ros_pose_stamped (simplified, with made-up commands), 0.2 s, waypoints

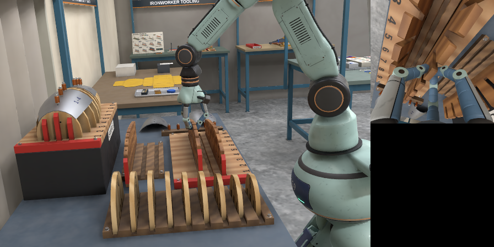R 372 -183 129, -1 -4 -100, 100 -1 -1, 5, tips 0 -15 145, 5 7 142, -6 7 142. Base. Camera 489 1104 517, -7 -96 -28, -100 9 -5
pose: {position: {x: 0.3723, y: -0.1833, z: 0.1289}, orientation: {x: 0.710, y: 0.704, z: -0.018, w: 0.012}}
gripper: {position: 0.0054}
thumb: {thumb_x: 0.0000, thumb_y: -0.0149, thumb_z: 0.1450}
index: {index_x: 0.0046, index_y: 0.0070, index_z: 0.1420}
middle: {middle_x: -0.0056, middle_y: 0.0069, middle_z: 0.1422}
base: {forward: 0.0000, left: 0.0000, turn_left: 0.000}

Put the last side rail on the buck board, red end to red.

pose: {position: {x: 0.3722, y: -0.1865, z: 0.1206}, orientation: {x: 0.710, y: 0.704, z: -0.023, w: 0.018}}
gripper: {position: 0.0245}
thumb: {thumb_x: 0.0000, thumb_y: 0.0136, thumb_z: 0.1253}
index: {index_x: -0.0210, index_y: -0.0118, index_z: 0.1161}
middle: {middle_x: 0.0203, middle_y: -0.0118, middle_z: 0.1162}
base: {forward: -0.0006, left: -0.0002, turn_left: 0.000}
